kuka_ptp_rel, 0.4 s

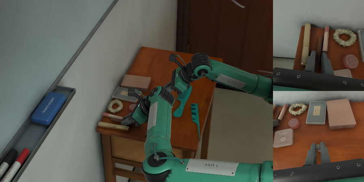R joints 11 39 -7 121 -146 77 15, 597 -340 36, 69 11 -71, 17 -98 1, 11. L joints 73 -3 -90 74 -150 76 81, 692 -160 16, 68 -5 -73, -7 -100 0, 16. Torso joints 537. Camera 243 1050 1191, 25 -74 -62, -95 -30 -2

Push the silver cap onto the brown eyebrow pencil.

R: GRIP(0.0)
L: PTP_REL {A1 0.00, A2 0.03, A3 0.00, A4 0.02, A5 0.11, A6 0.07, A7 -0.07}
L: GRIP(0.0)
